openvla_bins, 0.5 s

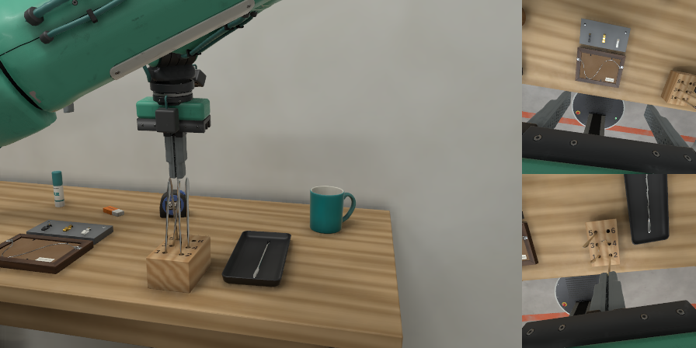R -142 -7 821, 0 94 34, 99 5 -13, 1. L -421 -132 919, -1 97 25, 98 6 -21, 110. Camera 1268, 1 -97 -25

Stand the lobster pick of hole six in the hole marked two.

131 155 131 136 127 133 1 128 128 128 128 128 128 255
